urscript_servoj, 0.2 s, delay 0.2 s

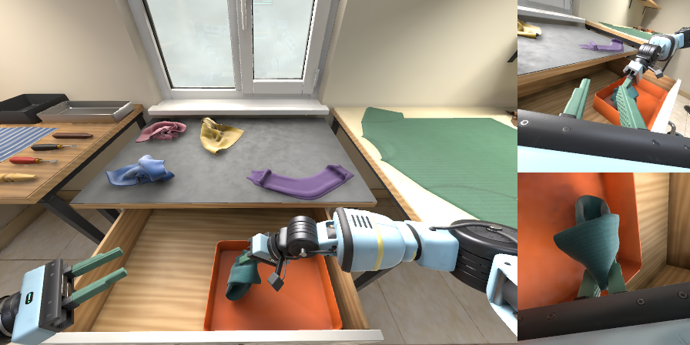R joints 100 30 -97 107 -108 37 -104, 434 38 74, 0 67 -74, 1 74 67, 11. L joints 69 102 -84 133 -135 -36 10, 371 288 237, 61 -78 -11, -79 -61 -1, 40. Torso joints 257. Base. Head 0 43. Camera 241 0 610, 73 0 -68, 0 -100 0
servoj([1.7475, 0.5220, -1.6917, 1.8606, -1.8847, 0.6430, -1.8184]) # right
rq_move(230) # right
servoj([1.2124, 1.7849, -1.4619, 2.3258, -2.3576, -0.6327, 0.1739]) # left
rq_move(163) # left
set_torso([0.257])
set_base([0.000, 0.000, 0.0000])
set_head([-0.0010, 0.7503])

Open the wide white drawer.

servoj([1.7149, 0.5273, -1.6923, 1.8292, -1.8566, 0.5812, -1.8917]) # right
rq_move(242) # right
